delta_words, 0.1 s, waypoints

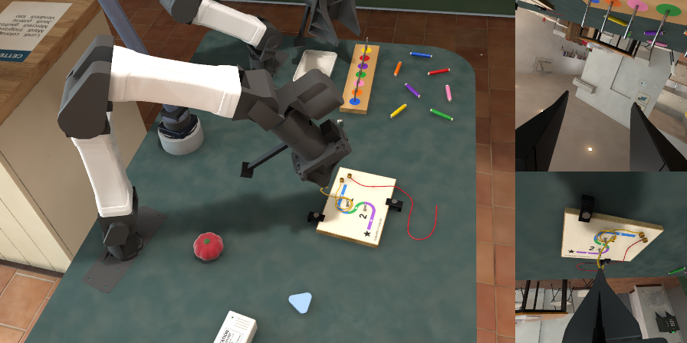R 52 715 599, 56 83 5, -11 1 99, 0. L 143 685 1017, 64 20 -74, 73 15 67, 75. Camera 1598, -7 74 66, 100 10 0

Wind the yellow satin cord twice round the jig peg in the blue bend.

R left 17 down 30 near 56 cw 3 tipleft 1 L right 0 tipaway 0
